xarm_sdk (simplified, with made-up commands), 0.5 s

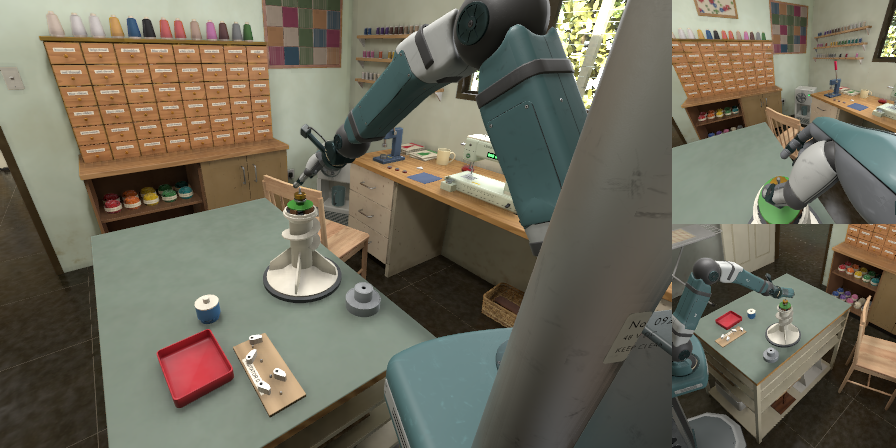R 677 269 321, 25 63 -74, 93 -37 0, 27, tips 15 18 124, 15 76 125, 6 43 74. Base. Camera -176 328 635, 87 -16 -46, -17 -99 2
arm.set_servo_cartesian([676.6, 269.4, 320.8, 179.9, -42.6, 68.6])
arm.set_gripper_position(236)
arm.move_thumb(15.2, 17.8, 124.1)
arm.move_index(14.8, 75.9, 125.0)
arm.move_middle(6.1, 43.1, 74.5)
base.move(0.0, 0.0, 0.0)

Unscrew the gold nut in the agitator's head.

arm.set_servo_cartesian([675.7, 269.0, 291.9, 179.9, -42.6, 68.7])
arm.set_gripper_position(235)
arm.move_thumb(15.1, 17.3, 124.2)
arm.move_index(14.7, 75.9, 125.0)
arm.move_middle(6.1, 43.1, 74.6)
